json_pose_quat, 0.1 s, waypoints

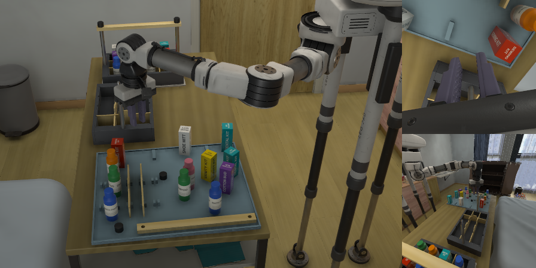R 784 80 155, 0 -1 -100, 81 58 0, 20. Base. Camera 747 1297 959, -10 -81 -58, -99 12 0
{"arm": {"position": [0.784, 0.080, 0.155], "rotation": [0.001, 0.457, 0.889, -0.002], "gripper": 0.020}, "base": [0.000, 0.000, 0.000]}

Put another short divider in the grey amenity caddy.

{"arm": {"position": [0.784, 0.105, 0.151], "rotation": [0.001, 0.501, 0.865, 0.001]}}
